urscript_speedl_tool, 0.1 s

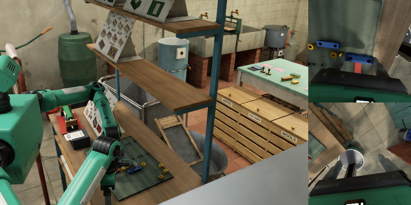R -159 772 809, 0 100 0, 5 0 -100, 110. L -218 1009 1276, 0 100 -1, -89 0 -46, 79. Base. Camera 1957, 0 44 90, 100 0 0

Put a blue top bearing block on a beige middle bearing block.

speedl(in_tool([0.000, 0.000, 0.000, 0.00, 0.00, 0.00]), a=5) # right
rq_move(0) # right
speedl(in_tool([-0.203, 0.037, -0.085, 0.00, 0.00, 0.00]), a=5) # left
rq_move(94) # left
set_base([0.000, 0.000, 0.00])
